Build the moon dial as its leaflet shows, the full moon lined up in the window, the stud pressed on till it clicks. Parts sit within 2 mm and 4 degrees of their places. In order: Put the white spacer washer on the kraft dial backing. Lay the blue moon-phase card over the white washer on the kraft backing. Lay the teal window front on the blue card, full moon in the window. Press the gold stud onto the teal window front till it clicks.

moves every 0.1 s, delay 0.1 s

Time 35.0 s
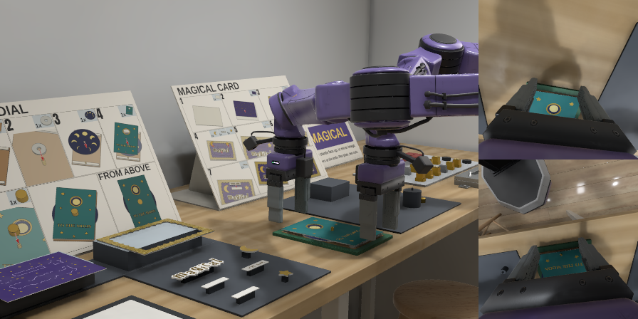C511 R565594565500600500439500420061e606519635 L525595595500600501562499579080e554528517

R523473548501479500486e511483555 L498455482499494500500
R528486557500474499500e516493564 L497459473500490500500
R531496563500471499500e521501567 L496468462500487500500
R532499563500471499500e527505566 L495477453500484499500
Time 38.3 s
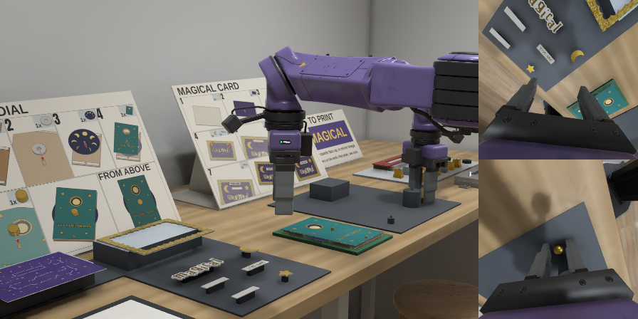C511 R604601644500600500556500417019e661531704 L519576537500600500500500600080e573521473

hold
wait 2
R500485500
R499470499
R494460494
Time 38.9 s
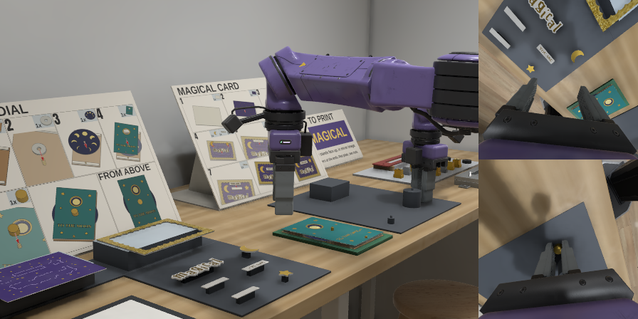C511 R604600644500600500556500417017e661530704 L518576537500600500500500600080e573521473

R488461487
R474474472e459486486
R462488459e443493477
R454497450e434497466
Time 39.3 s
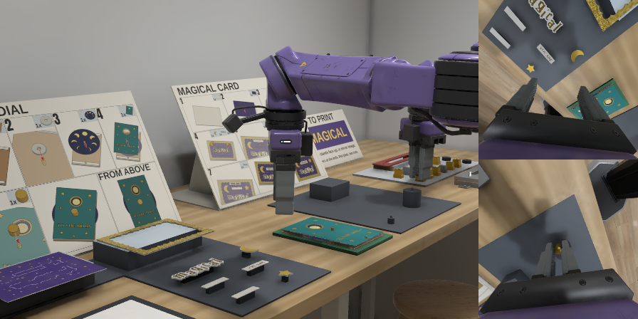C511 R600586639500600500556500417017e654523702 L519576537500600500500500600080e573520473

R452500448e438498461
R452500447e442501455
R451499447e447502451
R452501447e453503448
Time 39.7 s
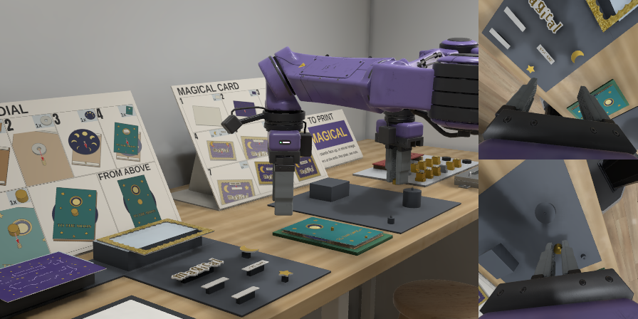C511 R580585618501600501556500417017e626522683 L518576537500600500500500600080e573521473

R451500447e458505444
R451501447e464506442
R451500447e469507438
R453500449e473507433
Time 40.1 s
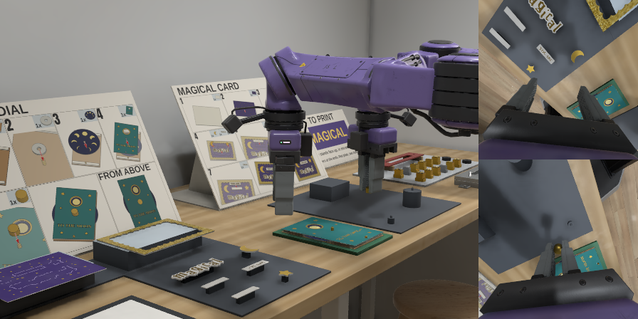C511 R565585601501600501556500417017e615523667 L518576537500600500500500600080e573521473

R455502452e481508434
R464510461e487512441
R474520473e493515455
R486526486e497516474
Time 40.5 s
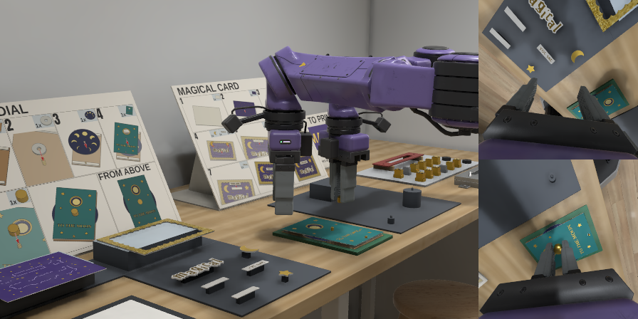C511 R548587582501600501556500417017e606528639 L518576537500600500500500600080e573521473

R494525496e500514491
R499517500
R500508501
hold
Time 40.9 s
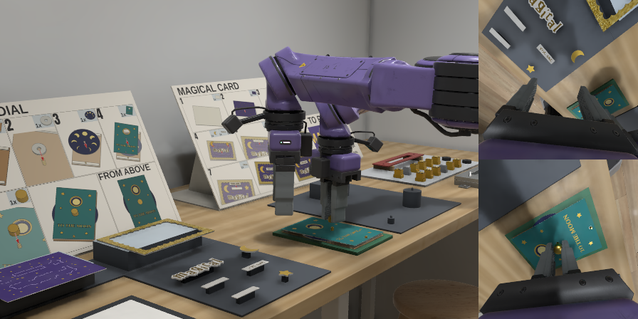C511 R545595579500600500556500417017e606531637 L519576537500600500500500600080e573521473

hold
hold
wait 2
R500502501
R500505501
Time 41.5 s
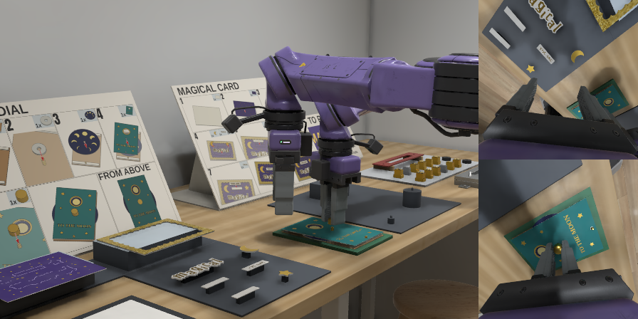C511 R545595579500600500556500417017e606531637 L518576537500600500500500600080e573521473

R499508501
R500508501
R500506500
hold
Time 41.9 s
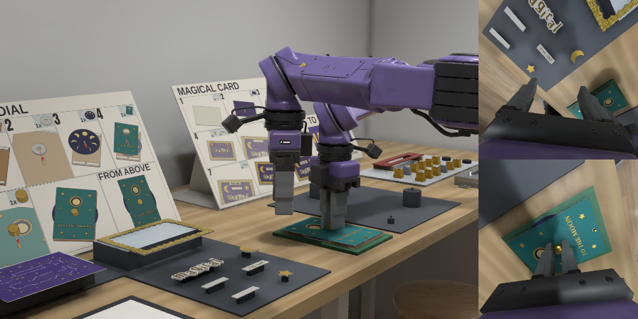C511 R545598580500600500556500417017e606533636 L519576537500600500500500600080e573521473

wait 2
R500502501
R500505501
R500507501
R500508501
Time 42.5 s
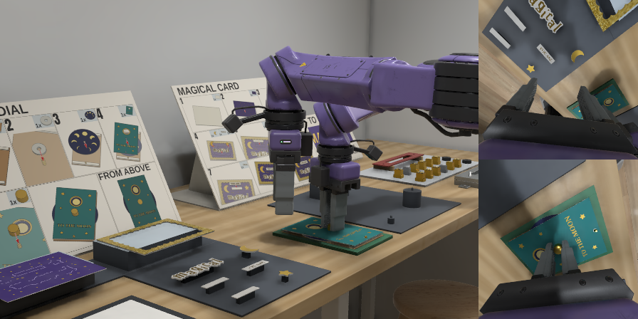C511 R545598580500600500556500417017e606533636 L519576537500600500500500600080e573521473

R500508501
hold
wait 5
R500502501
R500499501
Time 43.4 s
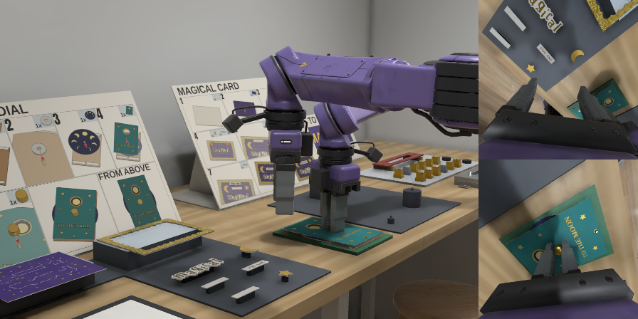C511 R545599580500600500556500417017e606533636 L519576537500600500500500600080e573521473

hold
hold
hold
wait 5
R499501500500500500513
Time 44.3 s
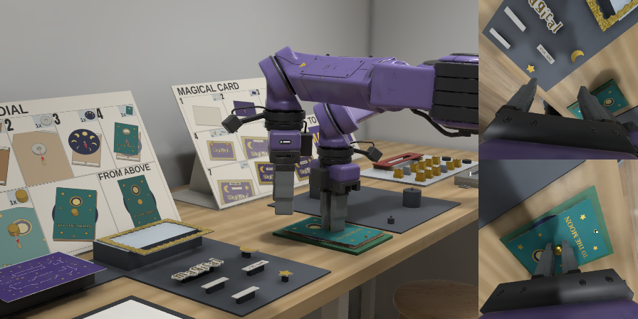C511 R545599580500600500556500417017e606533636 L519576537500600500500500600080e573521473

hold
R500501500
hold
R501497500
R501483501e500494504
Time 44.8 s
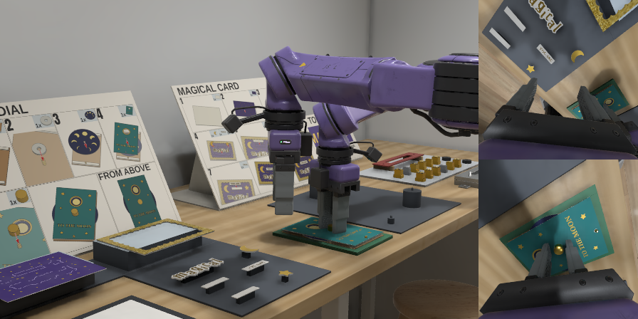C511 R545599580500600500556500417030e606533636 L518576537500600500500500600080e573521473

R504467503e499485509
R518458513e502477530 Le500499500
R533458523e506473547
R546464533e513474560
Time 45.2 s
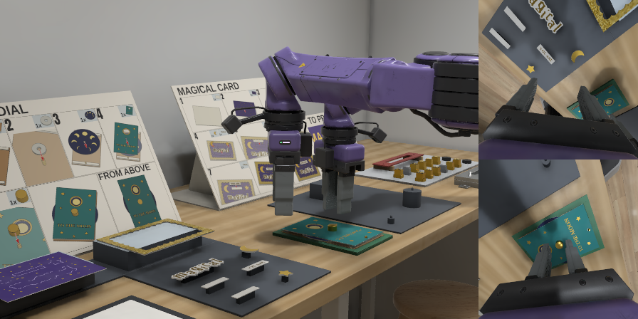C511 R550586584499600500556500417030e607525646 L518576537500600500500500600080e573521473

R551471536e519477560
R545480532e518483547
R533486523e516488534
R519493512
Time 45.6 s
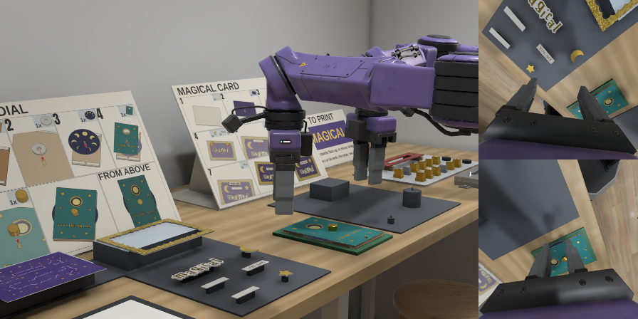C511 R565578594499600500556501417030e612520662 L519576537500600500500500600080e573521473

hold
hold
hold
hold
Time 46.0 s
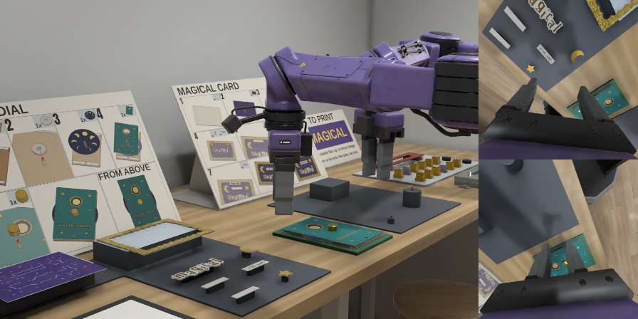C511 R568576596500600500556500417030e614518666 L518576537500600500500500600080e573521473

hold
hold
hold
hold
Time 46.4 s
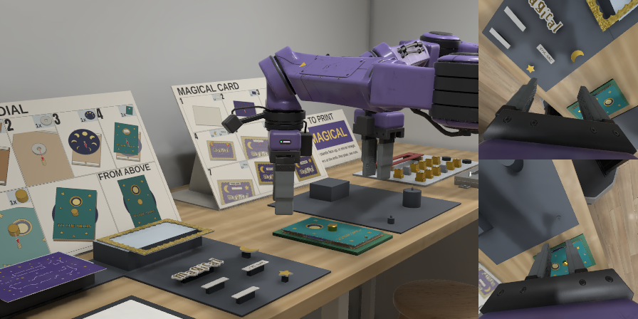C511 R568576596500600500556500417030e614518666 L519576537500600500500500600080e573521473

hold
hold
hold
hold
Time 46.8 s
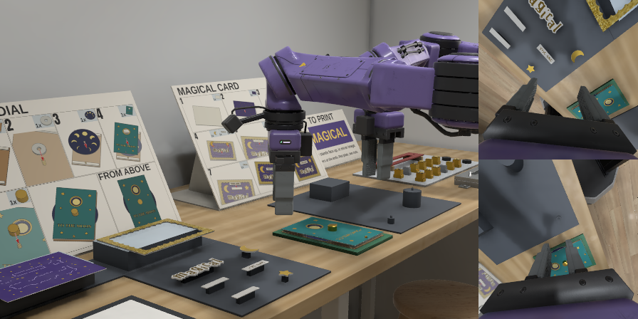C511 R568576596500600500556500417030e614518666 L519576537500600500500500600080e573521473

done
